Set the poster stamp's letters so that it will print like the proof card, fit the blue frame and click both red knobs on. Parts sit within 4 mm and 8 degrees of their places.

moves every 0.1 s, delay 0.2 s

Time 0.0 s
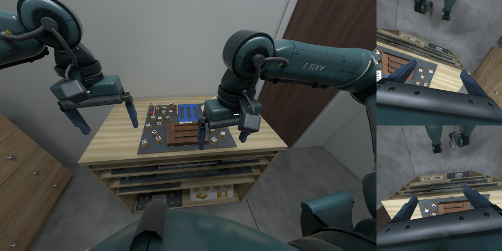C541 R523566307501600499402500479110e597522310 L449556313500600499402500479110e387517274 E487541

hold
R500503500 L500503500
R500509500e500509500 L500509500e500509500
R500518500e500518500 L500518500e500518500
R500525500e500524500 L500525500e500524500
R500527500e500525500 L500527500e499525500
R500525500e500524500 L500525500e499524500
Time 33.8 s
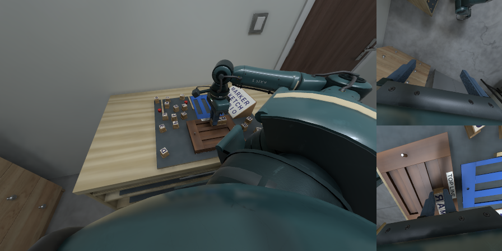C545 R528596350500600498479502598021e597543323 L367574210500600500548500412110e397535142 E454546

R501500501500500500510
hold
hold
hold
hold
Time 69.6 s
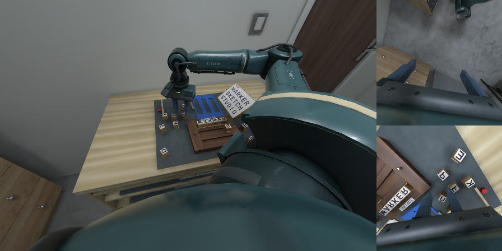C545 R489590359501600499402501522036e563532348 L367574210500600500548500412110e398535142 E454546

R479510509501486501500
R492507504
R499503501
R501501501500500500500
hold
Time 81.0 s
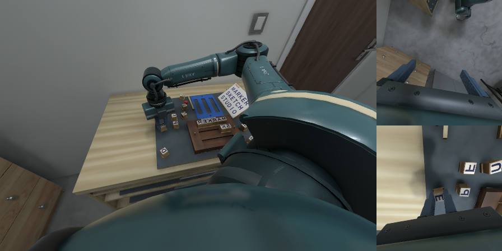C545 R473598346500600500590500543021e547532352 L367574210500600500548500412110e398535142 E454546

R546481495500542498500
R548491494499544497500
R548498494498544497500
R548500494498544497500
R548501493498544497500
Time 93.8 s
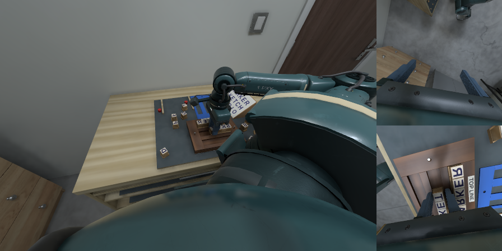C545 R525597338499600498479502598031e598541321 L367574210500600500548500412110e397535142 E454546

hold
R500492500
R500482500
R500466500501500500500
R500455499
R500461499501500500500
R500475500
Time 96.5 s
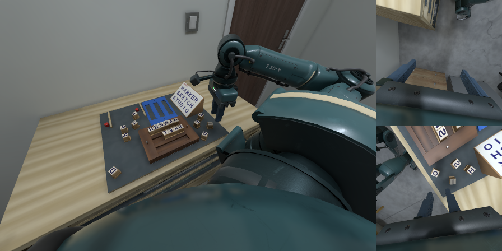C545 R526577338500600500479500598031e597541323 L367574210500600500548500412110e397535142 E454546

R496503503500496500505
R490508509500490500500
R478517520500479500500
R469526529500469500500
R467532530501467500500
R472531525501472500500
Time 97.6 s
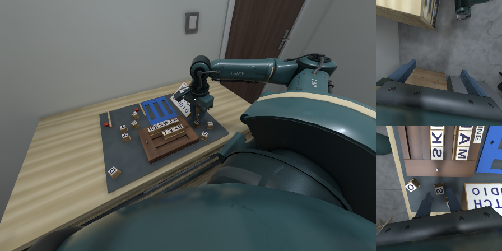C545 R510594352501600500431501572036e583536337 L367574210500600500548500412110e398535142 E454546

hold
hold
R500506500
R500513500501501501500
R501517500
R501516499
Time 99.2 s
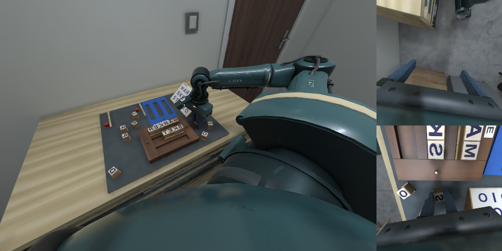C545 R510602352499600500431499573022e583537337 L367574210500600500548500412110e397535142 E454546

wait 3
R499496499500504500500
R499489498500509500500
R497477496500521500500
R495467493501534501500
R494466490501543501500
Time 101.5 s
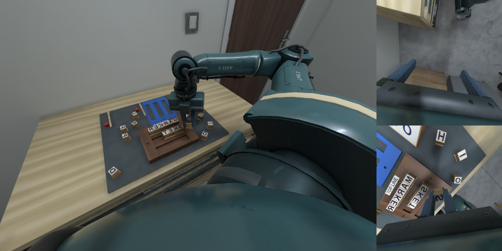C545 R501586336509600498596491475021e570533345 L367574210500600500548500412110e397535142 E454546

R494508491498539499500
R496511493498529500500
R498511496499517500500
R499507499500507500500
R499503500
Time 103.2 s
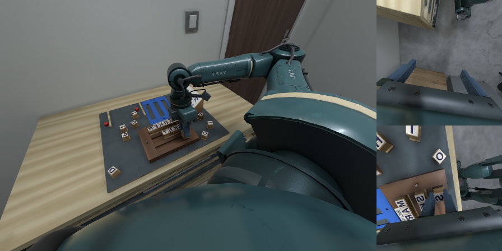C545 R497593330508599488548486413021e567533347 L367573210500600500548500412110e397535142 E454546

R500503501505500503500
R501505500510500505500
R501505501508500504500
R502503501504500502500
hold
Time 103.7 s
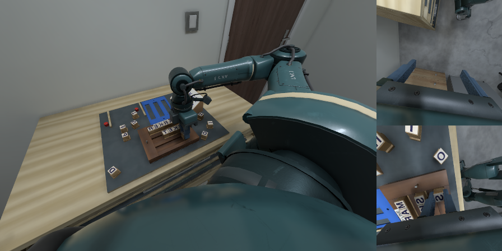C545 R497595330505600493548491413021e568534346 L367573210500600500548500412110e397535142 E454546

hold
R501500501500500500500
hold
R501500501500500500510
hold
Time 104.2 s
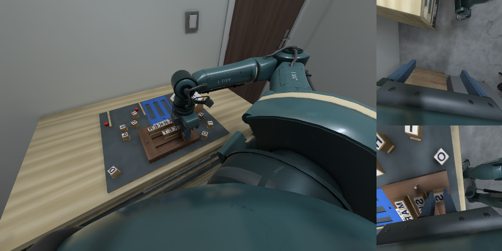C545 R498596330502600499548498412021e570534345 L367573210500600500548500412110e397535142 E454546

hold
hold
hold
hold
R500496500500500500505
R500491500
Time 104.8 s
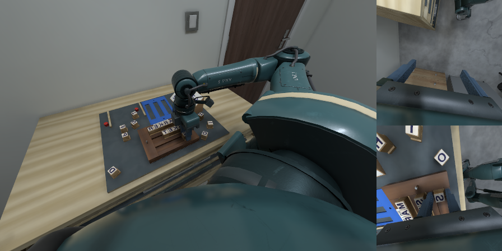C545 R498596330502600499548498413031e570534345 L367573210500600500548500412110e397535142 E454546

R499485500
R497482502500497500500
R486486508500488500500
R473493516500478500500
R458498524500467500500
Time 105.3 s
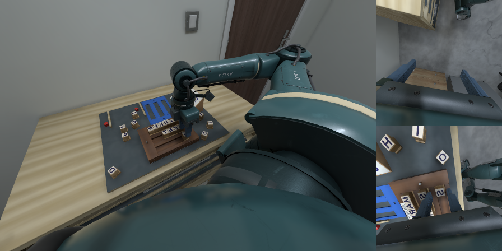C545 R497590331502600499551498414036e570533345 L367573210500600500548500412110e397535142 E454546

R447500531501458500500e449490515
R442500534501454500500
R441499534501453501500
R441500534500452501500
R441501534500452501500
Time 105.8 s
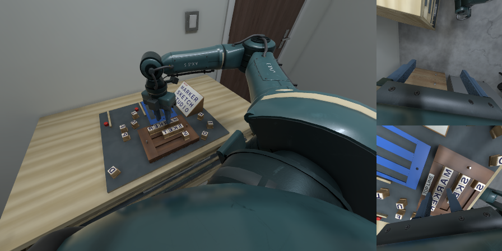C545 R472589346502600500594498466036e548529352 L367573210500600500548500412110e397535142 E454546

R441502535500453501500
R444504533501455501500
R454508527501462501500
R466511520501471501500
R481510513500483501500
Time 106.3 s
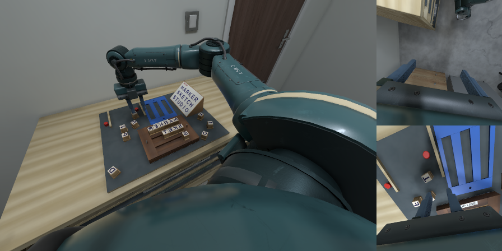C545 R442590363501600500588499547036e518530351 L367573210500600500548500412110e397535142 E454546

R492507506
hold
hold
R500500501501500500500
hold
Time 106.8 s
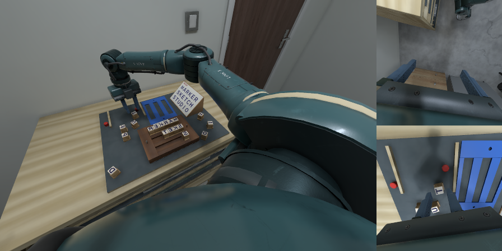C545 R435593368500600499577500564036e507534348 L367573210500600500548500412110e397535142 E454546

R500500500
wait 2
R500506500
R499513500
R500517501
R500516501
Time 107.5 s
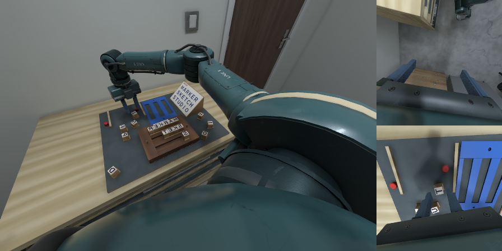C545 R435594368500600500577500564036e507534348 L367573210500600500548500412110e397535142 E454546

R500512500
R500508500
hold
hold
R500500500500500500464
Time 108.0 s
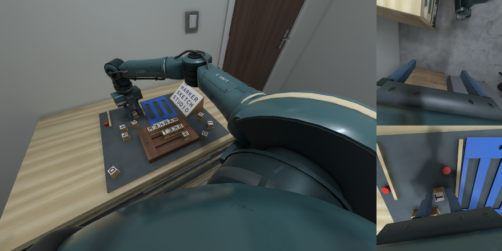C545 R435601368500600500577500564036e506537348 L367573210500600500548500412110e397535142 E454546

hold
hold
hold
hold
hold
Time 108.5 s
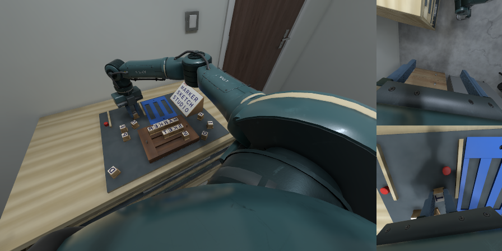C545 R435601368500600500577500564021e506537348 L367573210500600500548500412110e397535142 E454546

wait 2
R503496497500503500500
R509491493500508500500
R522479486500519499500e526483508
R534469477500529498500 Le501497499
R544466470500538498500
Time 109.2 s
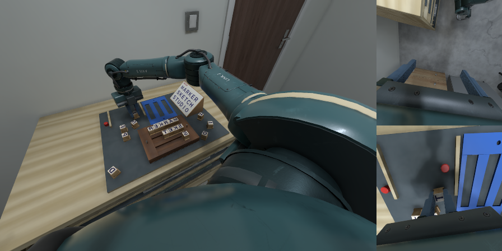C545 R437600367500600500580500560021e509536349 L367573210500600500548500412110e397535142 E454546

R550470465500543497500
R553482463499546496500
R552491463499546496500
R551498464498546496500
R551500463498546497500
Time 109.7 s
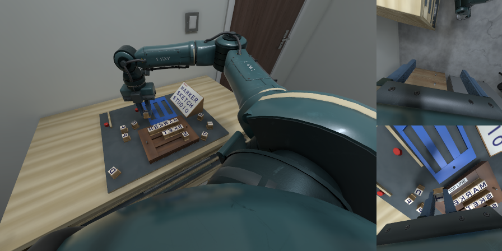C545 R459586351504600500600496497021e531527353 L367574210500600500548500412110e397535142 E454546

R550500464497545497500
R547501466497542497500
R538503472497534498500
R526507480498524499500
R513511490499513499500
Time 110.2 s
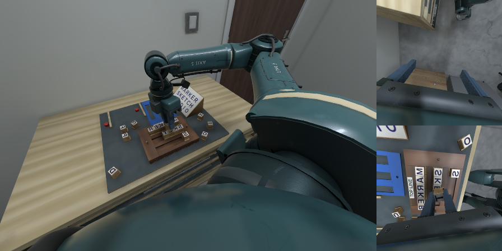C545 R485586332507599492567490426021e555529351 L367574210500600500548500412110e397535142 E454546

R505514497
R500511500
R500506500
R500503500
hold
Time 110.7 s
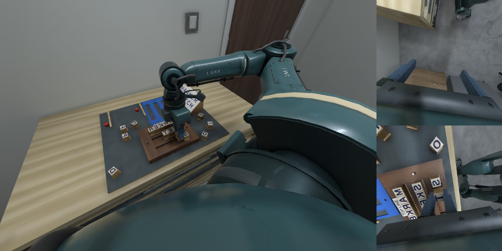C545 R492590327506599490548488413021e562532349 L367574210500600500548500412110e397535142 E454546

hold
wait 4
R501502501500500499500
R503506502
R502508502501500499500
R501508501
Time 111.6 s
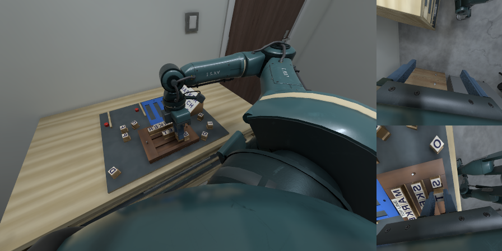C545 R492592327506599490548488413021e562532349 L367574210500600500548500412110e397535142 E454546

R499505501
R499503502501500500500
R500503501505500503500
R500504500509500505500
R501504501508500505500
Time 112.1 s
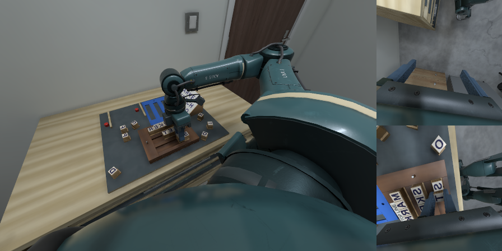C545 R493595328507599491548488413021e561533349 L367574210500600500548500412110e397535142 E454546

R502503502504500503500
R502502502
hold
hold
R501500501501500499510
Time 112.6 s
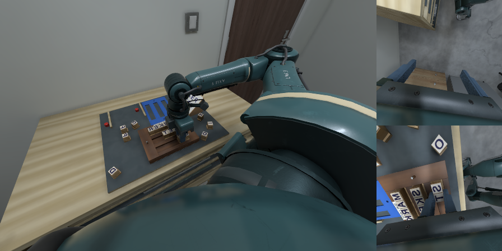C545 R493597328501600500549500413021e564534348 L367574210500600500548500412110e397535142 E454546

hold
hold
R500500501
hold
hold
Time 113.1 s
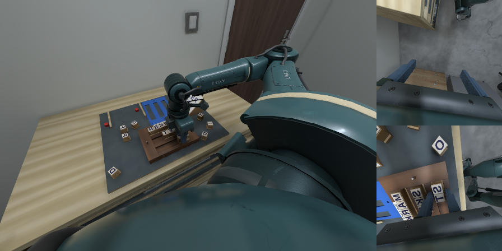C545 R493597328501600501549500413031e564534348 L367574210500600500548500412110e397535142 E454546

hold
R500497500500500500505
R500492500
R499485500500497500500
R497482501500491500500
R492486503500479500500e494492502
R488493505500467500500e488492503
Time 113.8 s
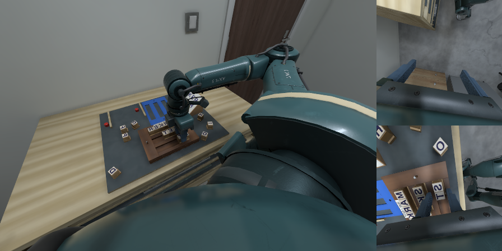C545 R493593328501600501550500413036e564533348 L367574210500600500548500412110e397535142 E454546

R484498507500459500500
R483499507500454500500
R482500507500452500500
R482500508500452500500
R482500508501452500500
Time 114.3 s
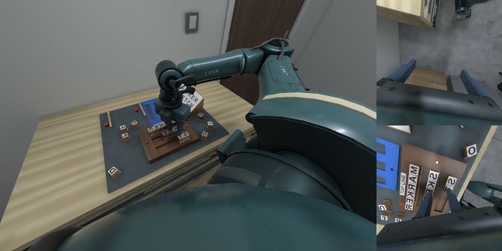C545 R488590331500600501586500449036e559530350 L367574210500600500548500412110e397535142 E454546

R482500507501452500500e483495503
R483500507501452500500
R483499508500452500500
R483499508500452500500
R483500508500452500500
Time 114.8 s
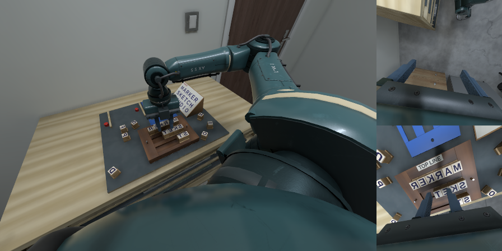C545 R477589335499600501591500541036e550529352 L367573210500600500548500412110e397535142 E454546

R482500507501452500500
R482500507501452500500e484499502
R483500507501452500500e483497501
R483500507500452499500
R483500507500451499500
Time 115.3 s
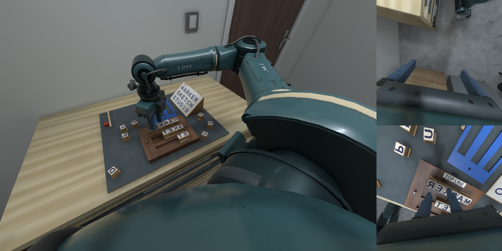C545 R469589339499600500536500593036e542529353 L367573210500600500548500412110e397535142 E454546

R483500508501452500500
R483500508501452501500
R483500508501452500500
R483500507501452500500e483498499
R482500507501452500500
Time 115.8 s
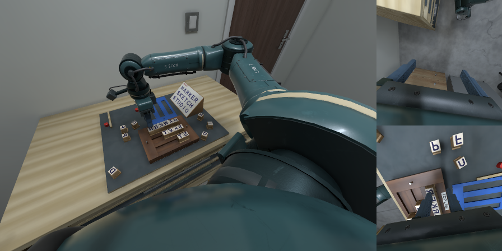C545 R459589343499600499444500583036e533530353 L367574210500600500548500412110e397535142 E454546

R482499508500452500500
R483500508500452500500
R483500508501452500500
R483500507501452500500
R483502507501452500500
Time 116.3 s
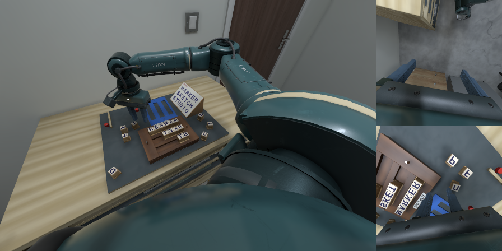C545 R451590347500600499402500519036e524531353 L367574210500600500548500412110e397535142 E454546

R484504507501454500500
R486508506501462500500
R490511504500473500500
R494510502500485500500
R498506502500494501500
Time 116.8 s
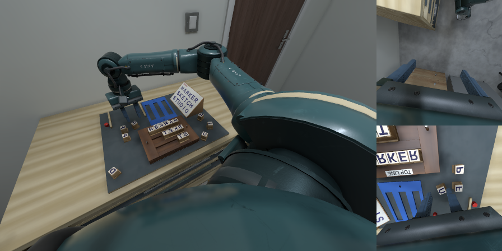C545 R442591351500600500420500439036e516533351 L367574210500600500548500412110e397535142 E454546

hold
R500501500500500500500
hold
hold
hold
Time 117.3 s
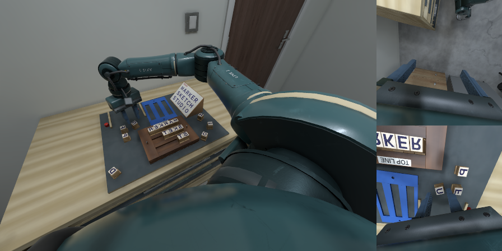C545 R440594352500600500434499425036e515535351 L367574210500600500548500412110e397535142 E454546

R500506499
R500513499e500503500
R500517499e498504500
R499515500
R500512500
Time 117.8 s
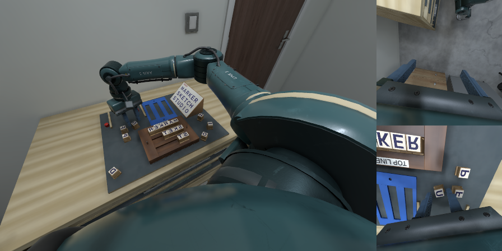C545 R440598351500600500434500425036e514536351 L367574210500600500548500412110e398536142 E454546

R500508501
R500504501501500500500
hold
hold
R500499500500500500464
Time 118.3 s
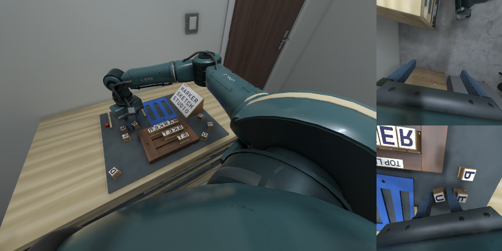C545 R440603351500600500434500425036e514538351 L367575210500600500548500412110e398535142 E454546

hold
hold
hold
hold
hold
